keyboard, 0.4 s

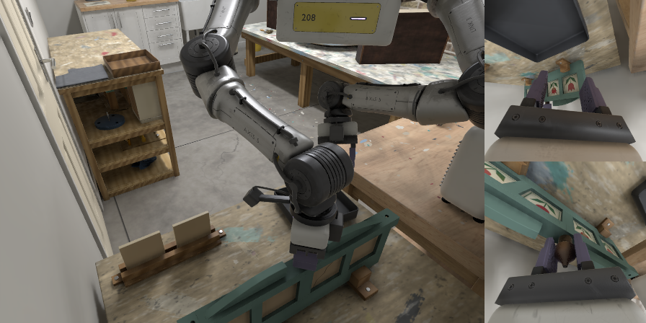R 100 441 339, 0 100 0, 25 0 97, 30. L 236 471 638, 0 82 -57, 94 -20 -28, 56. Base. Camera 1443, -1 58 81, 100 2 0

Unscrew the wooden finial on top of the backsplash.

R> q51 x30
